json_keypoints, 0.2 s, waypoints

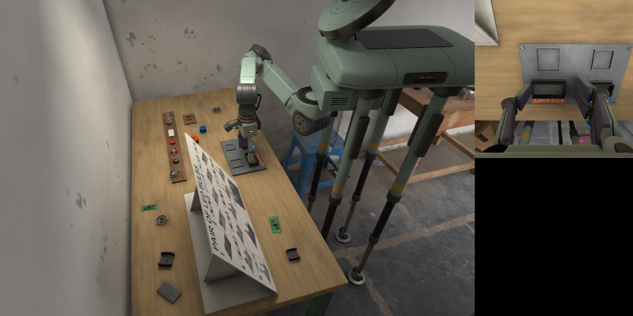R 477 84 936, 0 0 -100, 25 -97 0, 77. Base. Camera 506 960 1657, 1 -76 -65, -100 1 -3
{"arm": {"points": [477.2, 83.9, 1055.6, 465.4, 131.1, 935.6, 489.5, 36.9, 935.6]}, "base": [0.0, 0.0, 0.000]}

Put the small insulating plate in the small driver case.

{"arm": {"points": [621.5, 2.4, 1073.5, 611.1, 43.1, 953.4, 632.5, -38.3, 953.5]}, "base": [-0.1, -0.1, 0.000]}
